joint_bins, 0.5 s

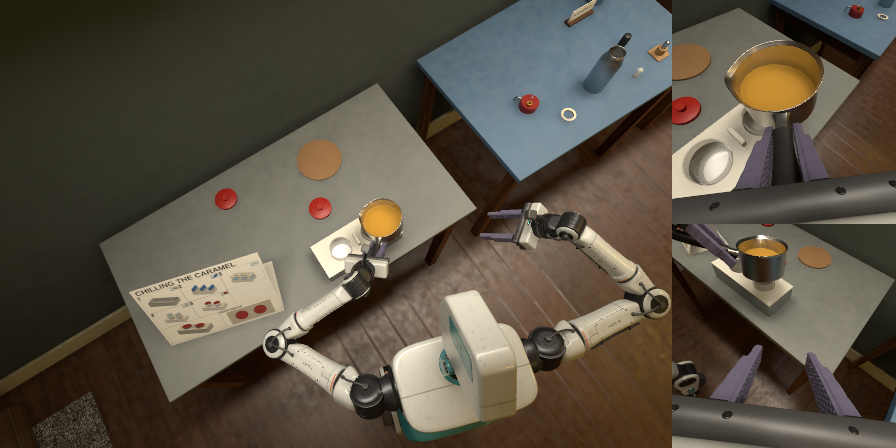R joints 65 84 -42 122 -71 71 -11, 433 -251 264, 42 52 -75, 78 -63 0, 64. L joints 62 47 -52 130 -121 79 51, 483 89 189, 55 -41 -72, -42 -89 19, 27. Torso joints 385. Base. Camera 85 215 1630, 33 -1 -94, -25 -97 -8

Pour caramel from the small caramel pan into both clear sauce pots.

128 128 128 128 128 128 128 127 110 124 134 131 125 111 153 1 128 128 128 128
